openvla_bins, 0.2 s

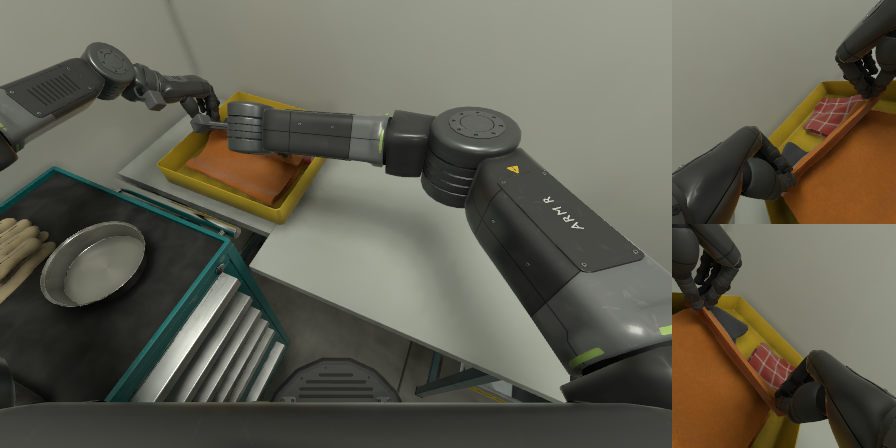R -117 -169 650, 4 37 93, 17 -92 36, 0, tips 12 40 124, 18 48 125, 3 49 126, -13 47 122, -28 49 109. L -290 -247 684, 14 41 90, -65 72 -23, 0, tips 17 -37 125, 18 -51 126, 4 -46 125, -12 -47 122, -27 -49 109. Base. Head 0 55. Camera 532, 0 -56 -83

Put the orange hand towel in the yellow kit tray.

123 138 126 124 128 130 0 128 128 128 128 128 128 128 128 128 128 128 128 128 128 128 123 139 127 125 127 130 0 128 128 128 128 128 128 128 128 128 128 128 128 128 128 128 128 128 128 128 128
